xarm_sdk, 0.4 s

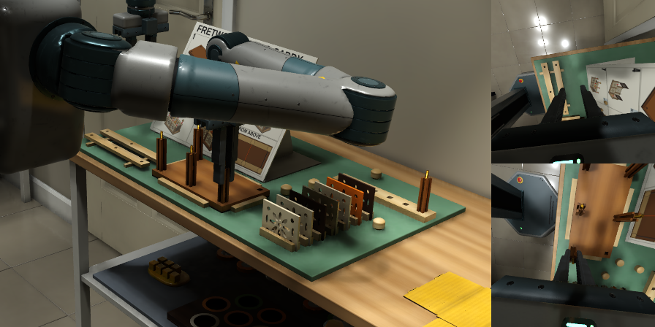R 422 -155 87, 0 0 -100, 100 0 0, 15. L 518 264 166, 0 0 -100, 100 -1 0, 38. Camera -596 -1293 747, 64 67 -38, 74 -67 5
right.set_servo_cartesian([422.2, -154.8, 86.8, -179.8, -0.1, 89.8])
right.set_gripper_position(100)
left.set_servo_cartesian([518.0, 264.1, 166.2, -179.9, -0.1, 89.6])
left.set_gripper_position(252)

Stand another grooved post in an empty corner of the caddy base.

right.set_servo_cartesian([422.2, -154.6, 84.3, -179.8, -0.1, 89.8])
right.set_gripper_position(187)
left.set_servo_cartesian([518.1, 264.2, 166.1, -179.9, -0.1, 89.6])
